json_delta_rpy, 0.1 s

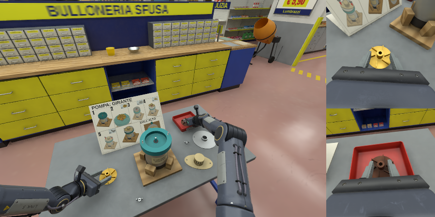R 789 -404 35, 79 13 -60, 15 -99 -1, 40. L 496 168 38, 59 -56 -58, -69 -72 0, 55. Camera 58 -23 739, 78 -20 -60, -26 -97 0

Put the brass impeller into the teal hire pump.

{"left": {"position": {"x": 3.2, "y": -1.9, "z": -2.8}, "rotation": {"roll": 0.5, "pitch": 0.1, "yaw": -0.2}, "grip": 0.32}}
